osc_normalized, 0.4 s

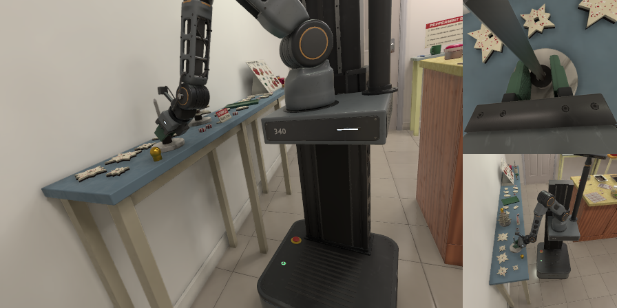R 293 -405 911, 5 -85 -53, -100 -6 0, 30. Base. Camera 752 226 1042, -74 -60 -32, -57 80 -20

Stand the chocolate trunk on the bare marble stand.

[0.000, 0.000, 0.000, 0.000, 0.000, 0.000, 0.06, 0.000, 0.000, 0.000]
